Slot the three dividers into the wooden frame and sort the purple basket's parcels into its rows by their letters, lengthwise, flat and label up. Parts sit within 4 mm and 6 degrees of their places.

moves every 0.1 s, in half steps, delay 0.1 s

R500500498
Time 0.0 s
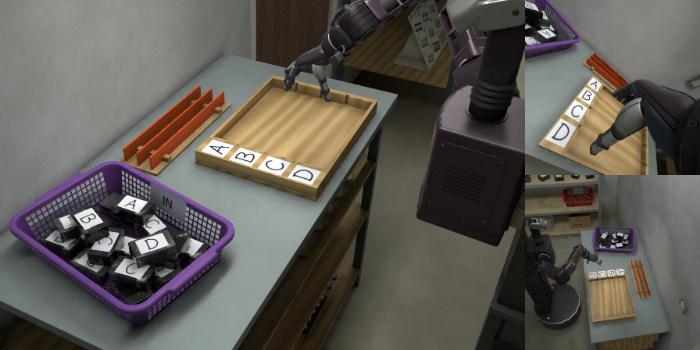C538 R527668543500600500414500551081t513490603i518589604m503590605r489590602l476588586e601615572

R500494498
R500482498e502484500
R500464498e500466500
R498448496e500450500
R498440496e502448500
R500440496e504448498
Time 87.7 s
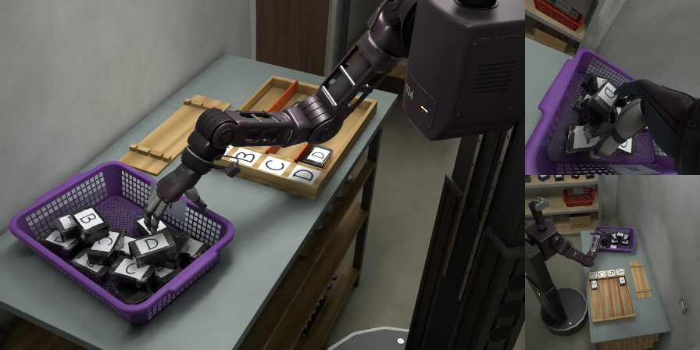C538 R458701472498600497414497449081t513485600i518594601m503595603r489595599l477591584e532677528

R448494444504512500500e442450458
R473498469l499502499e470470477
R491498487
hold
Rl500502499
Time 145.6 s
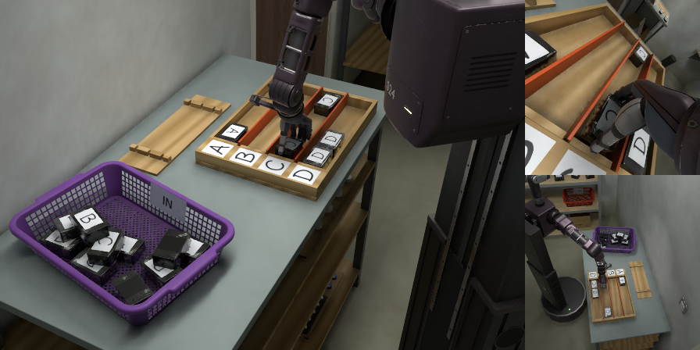C538 R519720567491598485544517588080t513490604i517583606m503582605r489582602l476580590e534610560

hold
R498500498t499507502i500498501m501497500r500498500
Rt500501500i500499500m500499500r500499500
R497500494t500498499i500502499m500502500r500502500l500502499
R497498492t500497498i500504499m500504500r500503500l500503498
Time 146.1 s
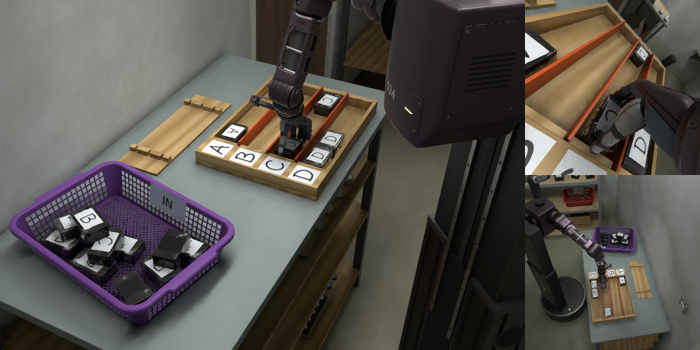C538 R519720566491598485544517588081t513489603i517583606m503582605r489582602l476580590e534610560

R497496492t500492496i500509496m500513497r500511497l500509495
R499490494t500495497i500508496m500511497r500511497
R497468494500498500500t500498499l500508495
R491448491500494498500i500505497m500502499
R475446485500482498500l500503498
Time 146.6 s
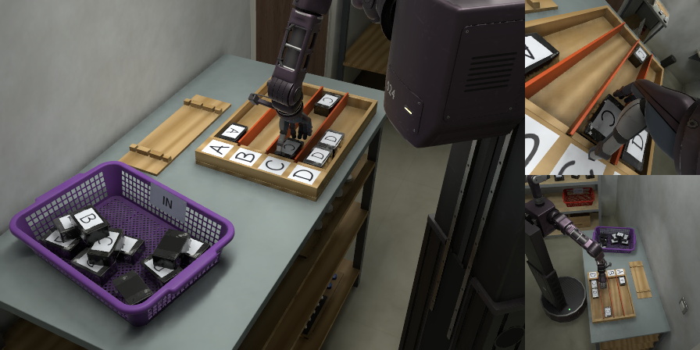C538 R518715565491599485543517589081t513484600i517590604m503595602r489595600l476591583e534606560

R460460476500468496500
R439476464501452492500
R424486456503440490500
R417492449503432490500
R415492449503432492500
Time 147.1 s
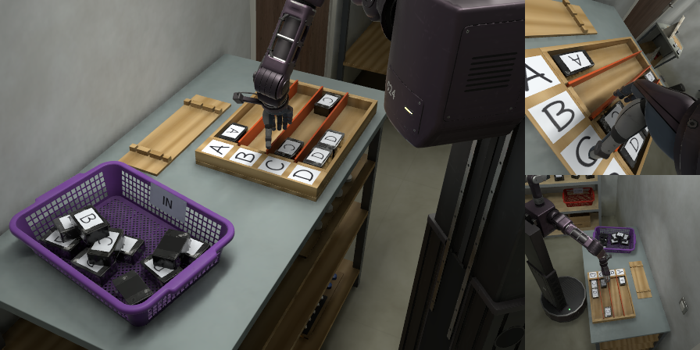C538 R504709557503599485507514599081t513484600i517591603m503595602r489595600l476593582e532606560

R415492447505432492500
R415492447505432492500
R415492447507432493500
R419490447507432493500
R423492444509432495500
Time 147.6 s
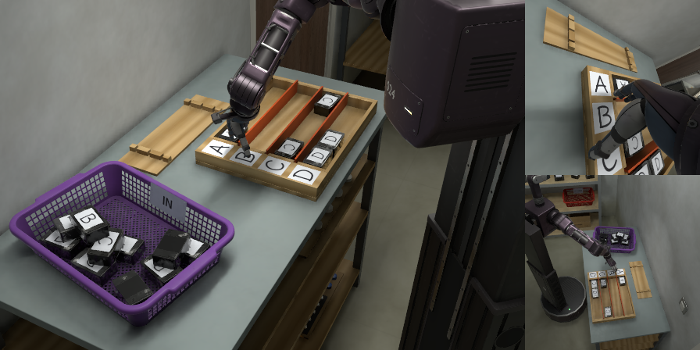C538 R486707547515599493460512591081t513484600i517591603m503595602r489595600l476593582e529612557

R430492440509432495500
R436492437508432497500
R442490438510432497500
R449492434510432499500
R453492433510432499500
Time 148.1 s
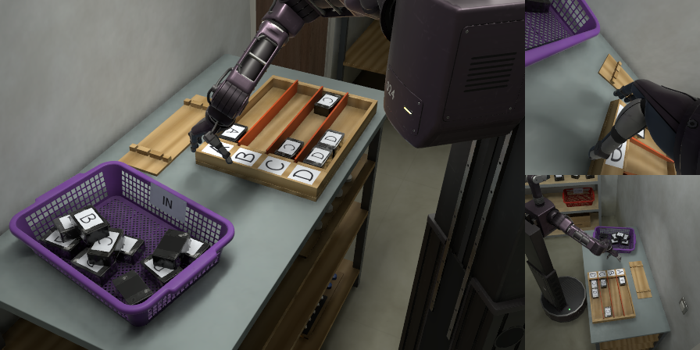C538 R471705534518598510418509557081t513484600i517591603m503595602r489595600l476593582e523618553

R459492429510432501500e477508486
R465492428510432501500
R471490427510434503500
R478490423510434503500
R484492422510434505500
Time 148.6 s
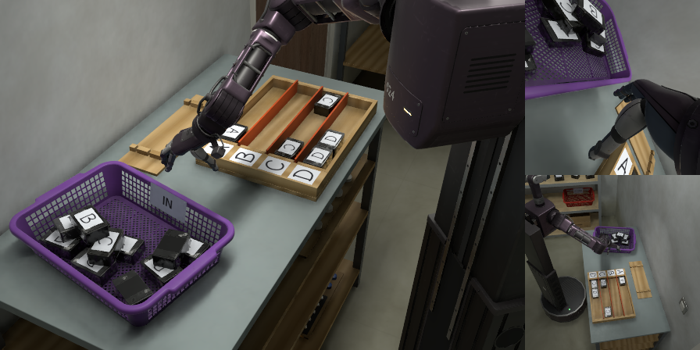C538 R461703518507596525400506506081t513484600i517591603m503595602r489595600l476593582e519621549

R488492418508432505500
R495492417508432505500
R499492417507434507500
R501492416505434509500
R503492414505432509500
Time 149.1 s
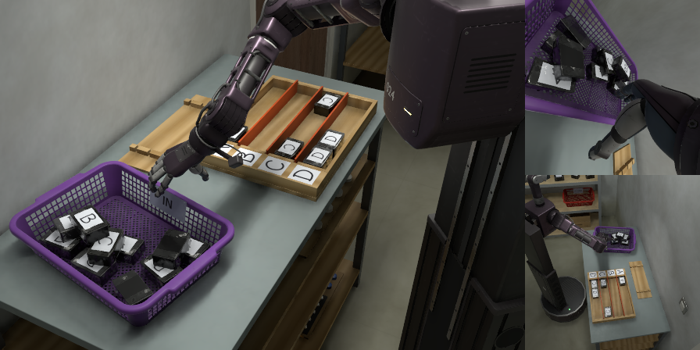C538 R458702500487594531411503454081t513484600i517591603m503595602r489595600l476593582e516623546

R505490414503432508500
R507492416503434508500e476496483
R505492416501434510500
R502494422501436510500
R503508430501444508500
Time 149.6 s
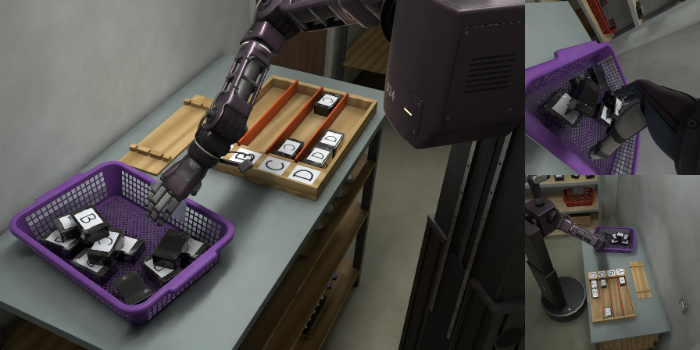C538 R458700480465592520448499414081t513484600i517592603m503595602r489595600l476593582e511623542

R504524446499458506500
R504544464500472504500
R502550482500486502500
R503538492500494500500
hold
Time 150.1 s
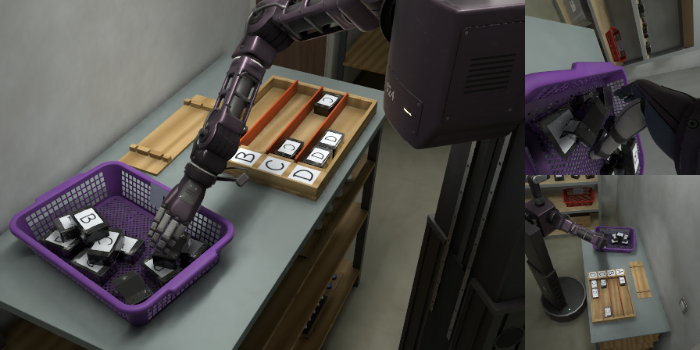C538 R458708470458590510474498404081t513484600i517592603m503595602r489595600l476593582e507628535

hold
hold
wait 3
Re510508503
R500500498e520518504
Re528526505
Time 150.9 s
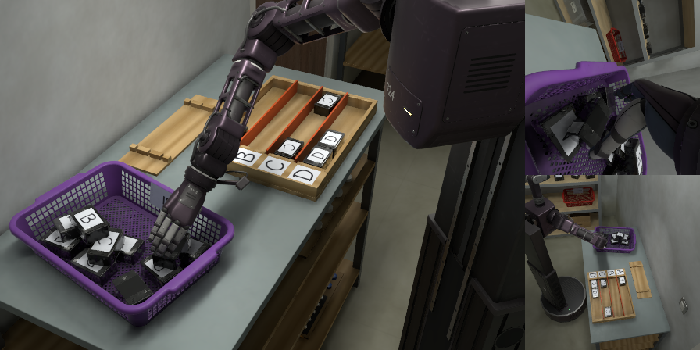C538 R458708470458590509474498404081t513484600i517592603m503595602r489595600l476593582e507629535

Re530528503
R500498500e532528503
Re532528501
hold
hold
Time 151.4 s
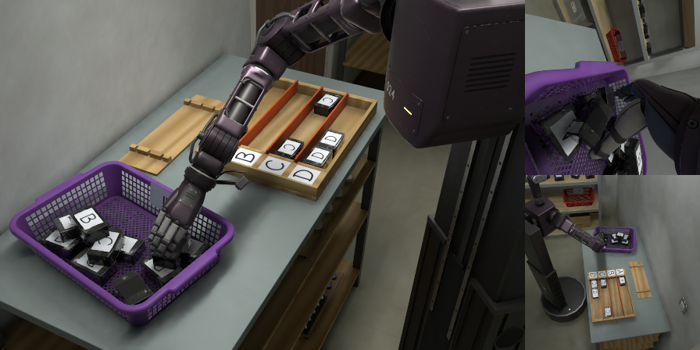C538 R458708470458590509474498404081t513484600i517592603m503595602r489595600l476593582e515636536

hold
R500498498499500494500
R498498498496500483500
R494498499493500469500
R494498499490500459500
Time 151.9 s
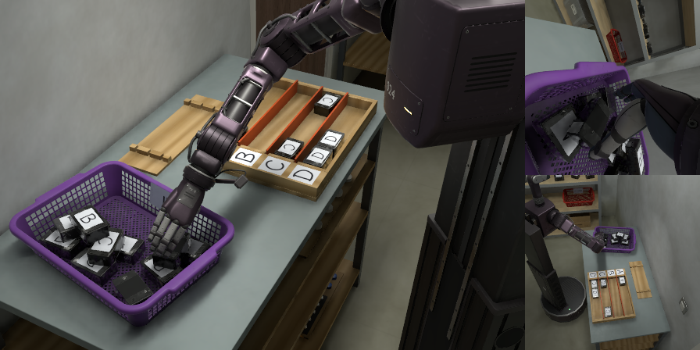C538 R458708470462592508474498404081t513484600i517592603m503595602r489595600l476593582e513634536

R490496503490500459500e430434479
R489496505490502463500e452456479
R492496501492502465500e482490484
R496496500490500463500
R496496498488500459500
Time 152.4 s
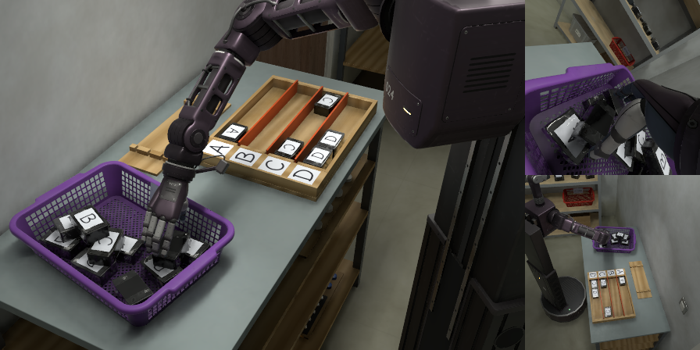C538 R457708471491600501473499404081t513484600i517592603m503595602r489595600l476593582e500624531

R496496500488500463500
R496496498491500469500
R498498498494500481500
hold
hold
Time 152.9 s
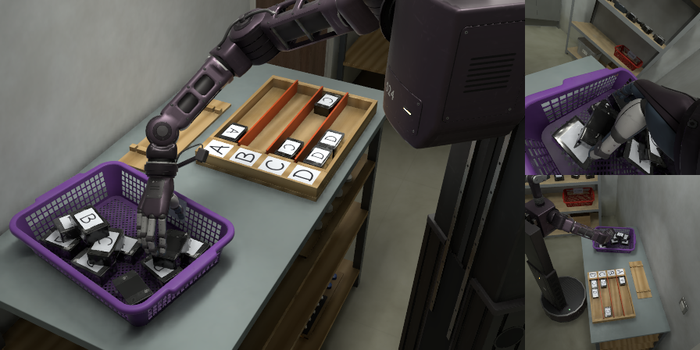C538 R456708470518598494473498404081t513484600i517592603m503595602r489595600l476593582e499629526

hold
hold
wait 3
R504498500
hold
hold
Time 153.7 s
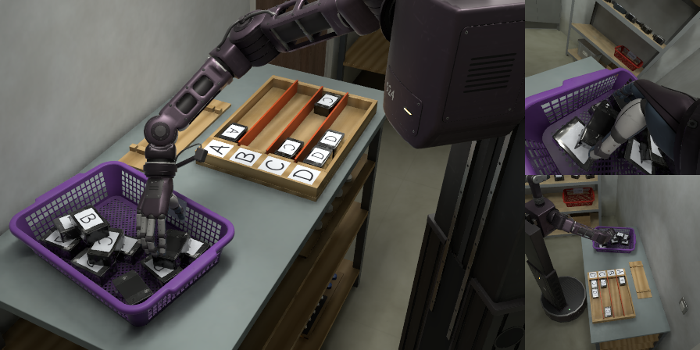C538 R457708470518598493473498404081t513484600i517592603m503595602r489595600l476593582e499629526

hold
R502518498500504500500
R500536500500506500500
R502546500500506498500
R500540500
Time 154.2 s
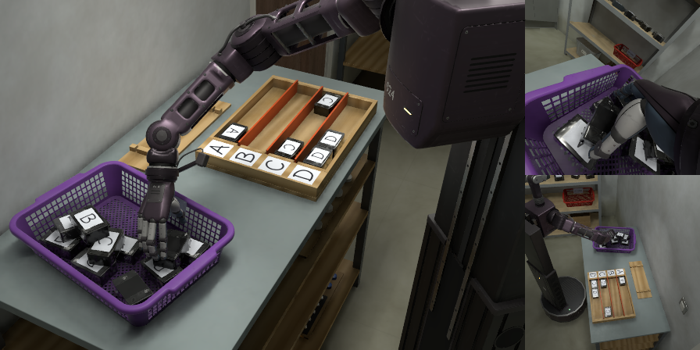C538 R457712471518598493471498404081t513484600i517592603m503595602r489595600l476593582e500631525

R502526500
R502512498
hold
hold
hold
Rt500505503i500493502m500495503r500495503l500493504
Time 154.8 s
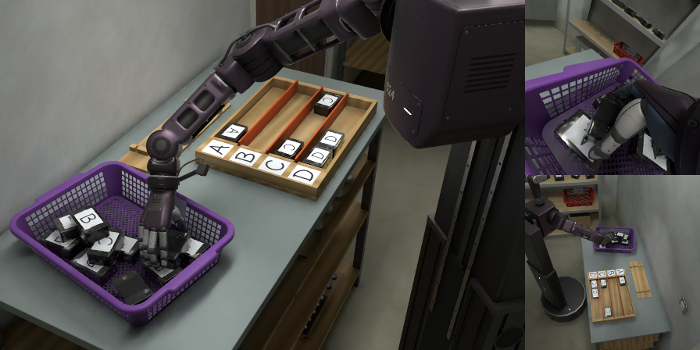C538 R457716471519598492470498405081t513484600i517592603m503595602r489595600l476593582e500635521

hold
Rt500505502m500495502r500495502l500495503
Rt500501501m500494501r500494500l500499501
Ri501504499m500495500r500495500
Rm500495500r500495500
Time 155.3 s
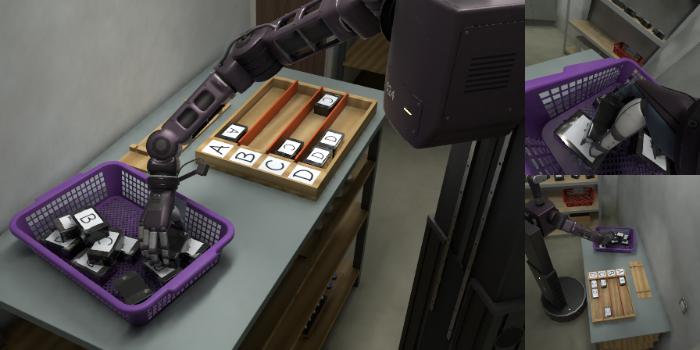C538 R457716471519598492470498405081t512486602i517584606m503586605r489586602l476587586e500635521

Rm500495500r500495500l500499501
Rm500495500r500495500
Rm500495500r500499500
Rt500505502m500500501r500499500l500495503
Rt500511503i500496501m500499500r500499500
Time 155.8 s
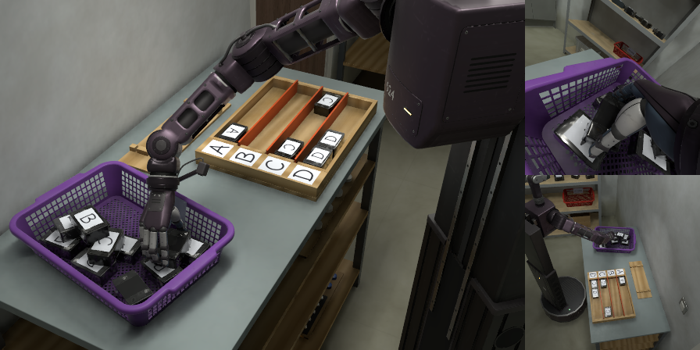C538 R457716471519598492470498405081t513487602i518587605m503582605r489582602l476585587e500635521

Rt500517504i499493502m500497500r500498500
Rt499517504i499493502m500494500r500496501
Rm500493500r501495501
R502488498t498516503i500491502m500491500l500498501
R502470498i500492502
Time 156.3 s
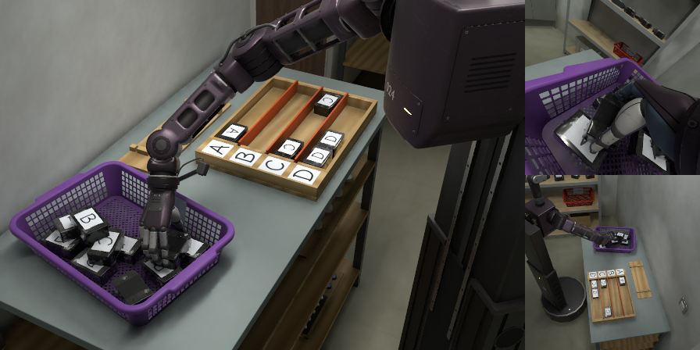C538 R457716471519598492470498405080t514491604i517584606m503583605r489583602l476580590e500634521

R500450498
R500438500e492456535
R502448498
R502468498
R504490498500500500500
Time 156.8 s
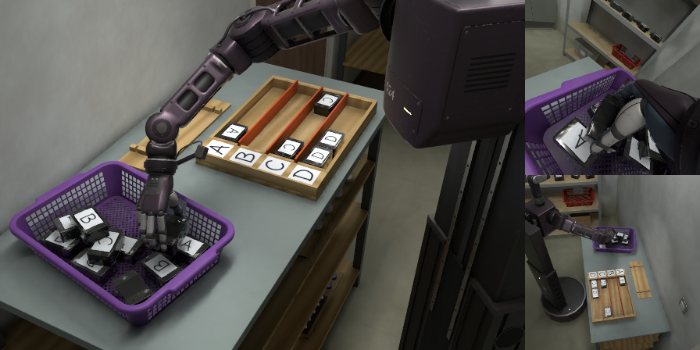C538 R457705471519598492470498405080t513490604i518583606m503582605r489582602l476579590e499627528

hold
R502500498
hold
Re508512501
Re518526502
R502498498e526536501
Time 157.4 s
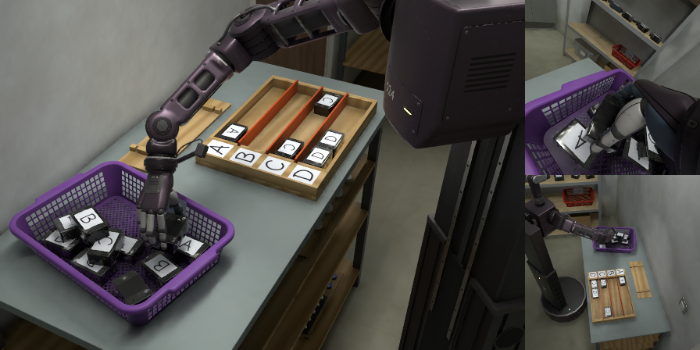C538 R457705471519598492470498405080t513490604i518583606m503582605r489582602l476579590e500627528

Re528538497
Re529540495
Re527542491
Re528542487
Re528540483
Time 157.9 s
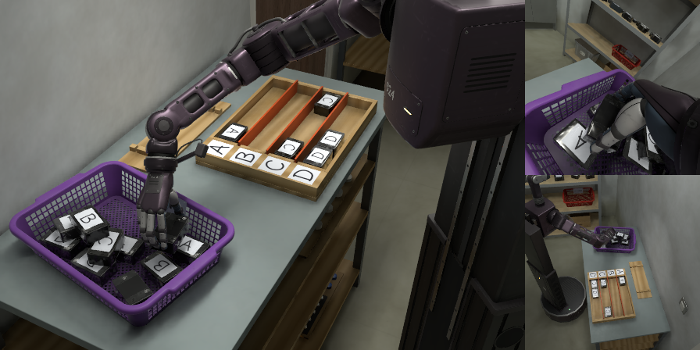C538 R457705471519598492470498405080t513490604i518583606m503582605r489582602l476579590e506636527

Re528542479
Re527542475
Re527542469
Re521532474
R502500500
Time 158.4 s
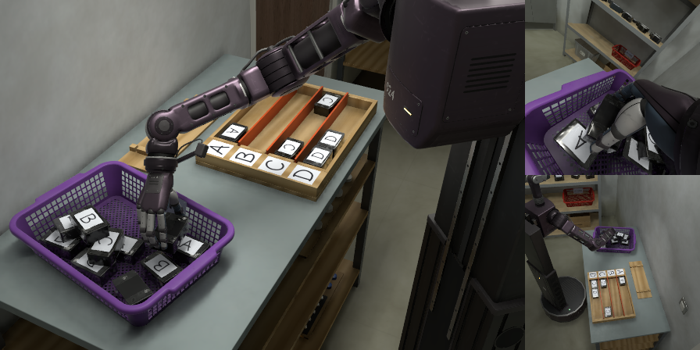C538 R457705471519598492470498405080t513490604i518583606m503582605r489582602l476579590e512646522

hold
R500498500
Rt498516503i500494501m501493500r500496501
hold
R502490498
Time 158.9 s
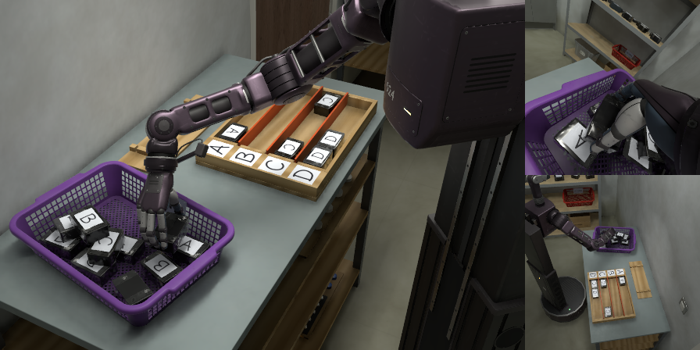C538 R457705471519598492470498405080t512490603i518583606m503582605r489582602l476579590e513648520

R502470500502502502500
R505450509502506504500t499518504i500496501r500498500
R510438521505514511500
R516448540508522519500
R522470557513532528500t501518504
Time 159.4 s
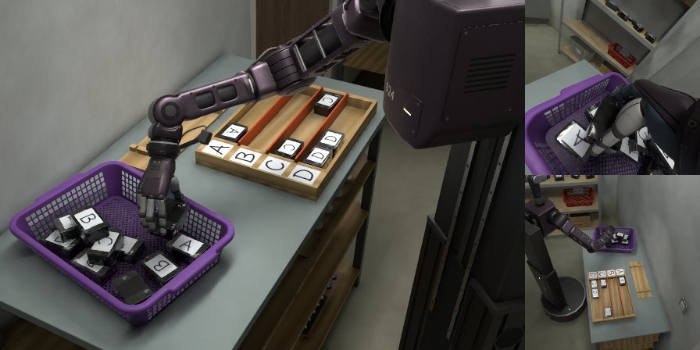C538 R457696474514599494464499407080t511489603i518583606m504582606r489583602l476579590e516646525

R529492569517540532500
R532506576521544534500e596490564
R532510578523546535500e598500546
R530514576527546533500e596512522
R528514577531546531500e596524502
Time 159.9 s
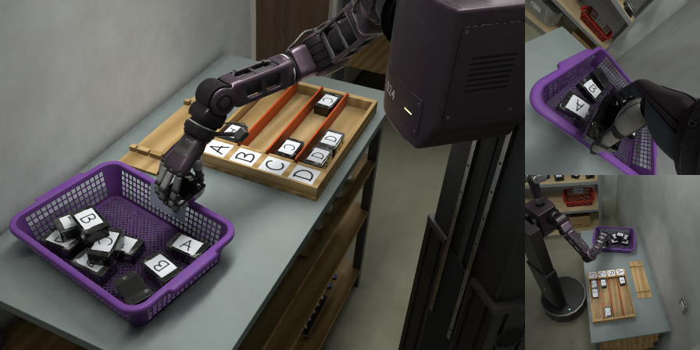C538 R463696491488599508436499423080t513490603i518583606m504582605r489583602l476579590e535643541

R526516577533546530500
R526518579536548526500
R526518581538548524500
R526518581540548520500
R526520581543548517500
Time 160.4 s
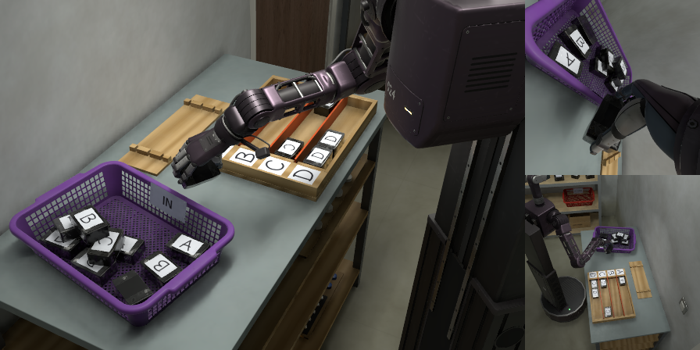C538 R468699511476588541412498452080t513490603i518583606m504582605r489583602l476579590e556651537

R524520579543550513500
R522522579543550511500
R522522579544550507500
R522524579544548503500
R520522579544548501500
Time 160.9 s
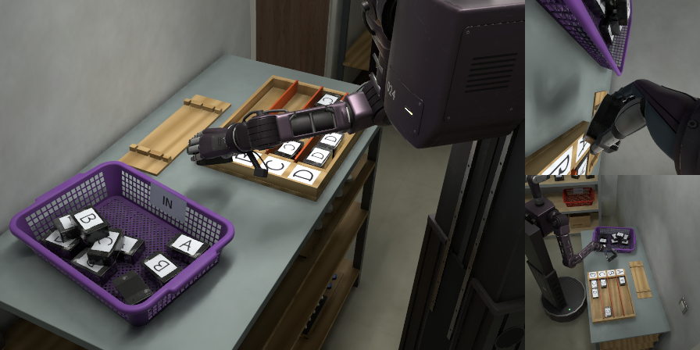C538 R474702531491567574401499489080t513490603i518583606m504582605r489583602l476579590e565661521

R520524580545548497500t500516504i499495501r500496501
R518522576543546494500
R517518568537542492500
R512520554529534491500r500498500
R508526535521524492500e455508471
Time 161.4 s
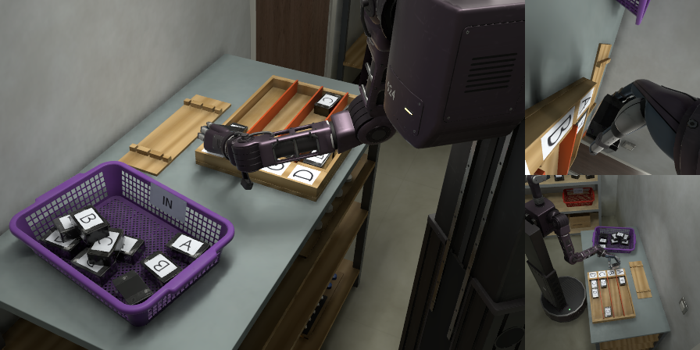C538 R480706550522539589403499524081t513489603i518583606m504581606r489582603l476579590e558665511

R506532519511514495500
R504532504504506498500
R502526500
R500522498
R500516498
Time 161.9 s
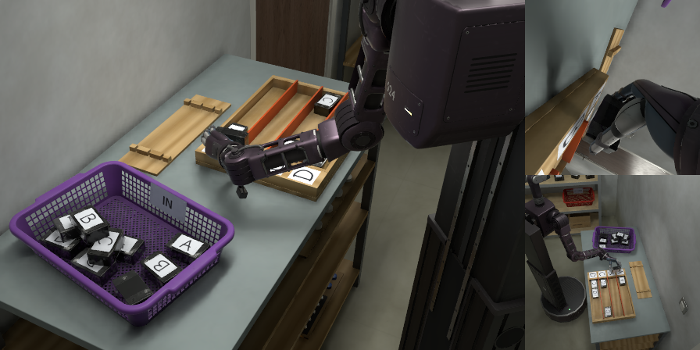C538 R481712554531532590405500533080t513489603i518583606m504582606r489582602l476579590e550666507

hold
hold
hold
Rt498516504r501497500
Rt498514503i500496501m500495500
Rt499506502i500499500m500498500r500499500
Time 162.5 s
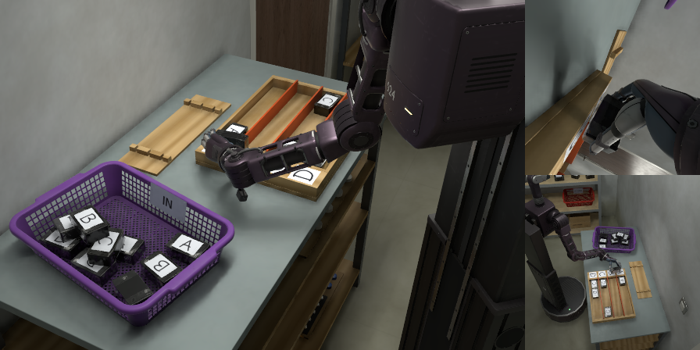C538 R481714554531532590405500532081t513489603i518583606m504582606r489582602l476579590e549666506

Rt501500500i500501500m500501500r500501500l500501500
Rt501498499i500503499m500503500r499503500l500503499
Rt500496498i500506498m500505500r500505500l500504498
Rt499492495i500512494m500513496r500512497l500514491
R500500498t499494496i500512494
